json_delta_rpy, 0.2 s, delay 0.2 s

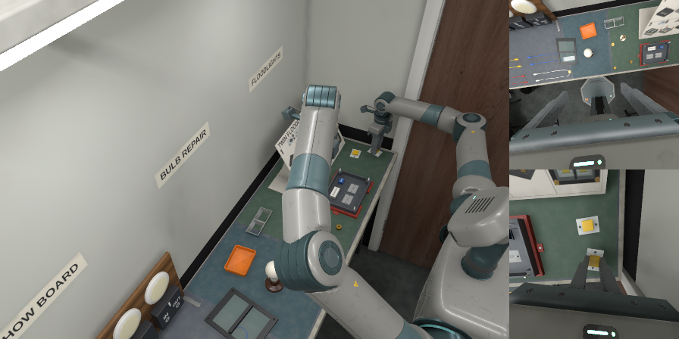R 470 -761 52, 0 0 -100, -21 -98 0, 25. L 461 -7 548, 0 0 -100, 0 -100 0, 128. Base. Camera 208 673 1329, 38 -60 -71, -87 -49 -6

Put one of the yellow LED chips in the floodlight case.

{"right": {"position": {"x": 3.7, "y": 41.4, "z": 1.8}, "rotation": {"roll": -0.4, "pitch": -0.1, "yaw": 18.4}, "grip": 0.13}}
